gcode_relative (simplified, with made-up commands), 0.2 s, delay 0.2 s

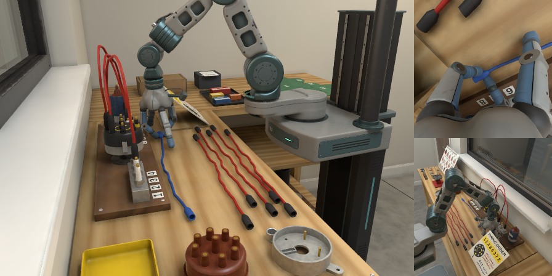R 528 -131 877, -5 -3 -100, 99 10 -5, 10, tips 0 -14 156, 106 0 152, 0 14 155, -107 0 151. Base. Camera 755 963 1283, -32 -88 -36, -94 34 -2

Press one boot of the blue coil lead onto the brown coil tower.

G91 G1 X4.9 Y3.5 Z15.3 A0.0 B0.0 C0.0 S0.0
M100 (index) -3.1 0.0 2.1
M100 (ring) -2.8 0.0 -1.8
